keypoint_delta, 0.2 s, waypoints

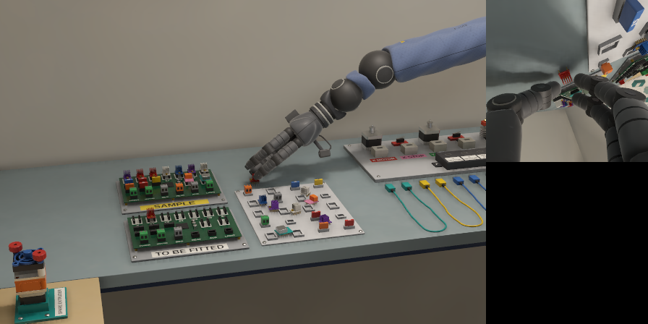R 28 742 1726, -78 59 -23, -4 -41 -91, 16, tips 0 -20 177, 15 19 178, -15 18 178. Base. Camera 774, 0 39 92, 100 1 0

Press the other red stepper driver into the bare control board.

R503487502500497493500501501t500501500i500499500m500500500 B500500500
